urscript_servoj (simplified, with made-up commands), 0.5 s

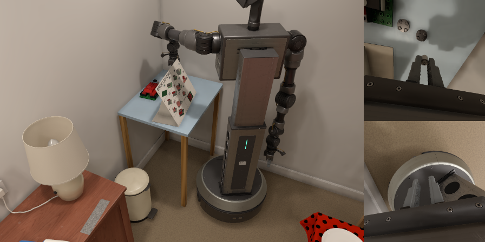R joints -3 7 -122 23 -2 -14 58, -71 -234 451, -16 0 -99, -89 43 15, 20. L joints 87 46 -119 82 -58 2 14, 532 421 898, 0 -1 -100, 91 -41 0, 14. Torso joints 849. Base. Camera -1472 482 2042, 77 -5 -63, -6 -100 0
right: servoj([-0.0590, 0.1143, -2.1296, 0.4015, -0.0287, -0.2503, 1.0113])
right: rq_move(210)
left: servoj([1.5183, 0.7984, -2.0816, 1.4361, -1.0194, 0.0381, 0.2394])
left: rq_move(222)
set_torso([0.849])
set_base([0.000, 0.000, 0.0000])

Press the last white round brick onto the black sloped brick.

right: servoj([-0.0556, 0.1206, -2.1300, 0.4156, -0.0281, -0.2570, 1.0112])
left: servoj([1.4733, 0.9511, -2.0216, 1.2640, -1.0489, 0.0979, 0.6290])
left: rq_move(238)
set_base([0.000, 0.000, 0.0004])
